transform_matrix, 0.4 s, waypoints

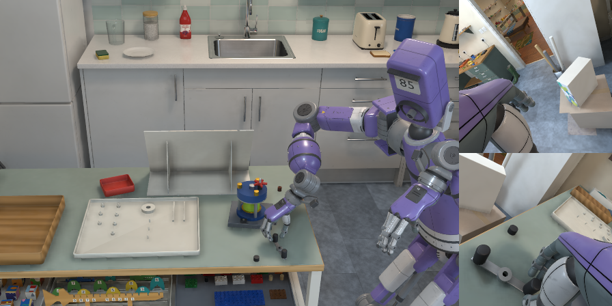R 467 -155 27, 0 0 -100, 100 1 0, 26, tips 15 26 124, 23 67 125, 6 67 125, -10 40 66. L 362 385 397, 0 0 -100, -94 -34 0, 96, tips 15 12 123, 21 -106 124, 4 -106 125, -13 -107 122. Base. Camera 1018 1305 1169, -22 -86 -47, -97 24 2
right matrix: -0.011 1.000 -0.001 0.467 1.000 0.011 0.005 -0.155 0.005 -0.001 -1.000 0.027; gripper: 0.026; thumb: 0.015 0.026 0.124; index: 0.023 0.067 0.125; middle: 0.006 0.067 0.125; ring: -0.010 0.040 0.066
left matrix: 0.342 -0.940 0.002 0.362 -0.940 -0.342 0.000 0.385 0.000 -0.002 -1.000 0.397; gripper: 0.096; thumb: 0.015 0.012 0.123; index: 0.021 -0.106 0.124; middle: 0.004 -0.106 0.125; ring: -0.013 -0.107 0.122
base: 0.000 0.000 0.000

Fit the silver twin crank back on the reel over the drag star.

right matrix: -0.011 1.000 -0.001 0.467 1.000 0.011 0.005 -0.155 0.005 -0.001 -1.000 0.028; gripper: 0.014; thumb: 0.015 0.032 0.124; index: 0.023 0.060 0.125; middle: 0.006 0.060 0.125; ring: -0.010 0.041 0.066
